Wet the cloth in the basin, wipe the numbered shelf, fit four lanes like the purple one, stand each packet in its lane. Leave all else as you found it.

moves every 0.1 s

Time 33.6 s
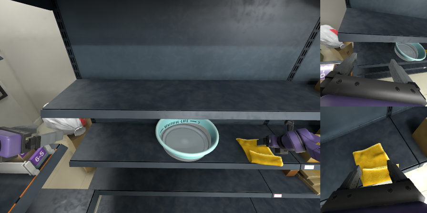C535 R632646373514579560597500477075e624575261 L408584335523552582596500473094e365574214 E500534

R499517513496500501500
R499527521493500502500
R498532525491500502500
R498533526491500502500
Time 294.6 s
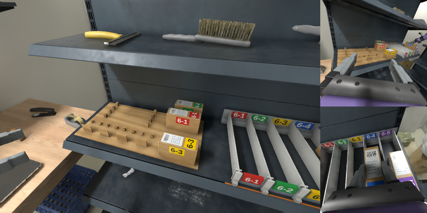C535 R644593322521570568595500470047e625584206 L407577316575509566566500425094e371592199 E500534

R500532499
R500527499
R500521500
R500513500
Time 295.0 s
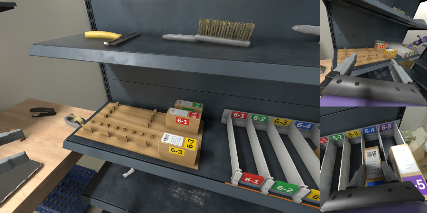C535 R644602322521570568595500470047e624586204 L407577316575509566566500425094e371592199 E500534

hold
hold
R499500499499499500508
hold
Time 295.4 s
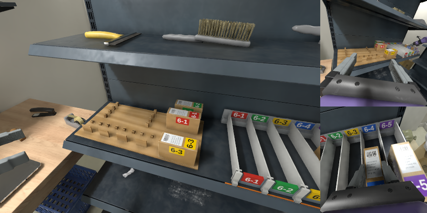C535 R644604322521570568595500470048e624586204 L407577316575509566566500425094e371592199 E500534

hold
R500500500500500500500
hold
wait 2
R501490500
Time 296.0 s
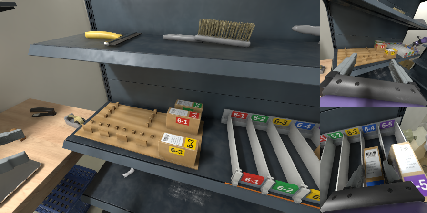C535 R644604322521571568596500471055e624586204 L407577316575509566566500425094e371592199 E500534

R501481500
R499475500
R494476501500498500500
R482480504499494500500e503494505
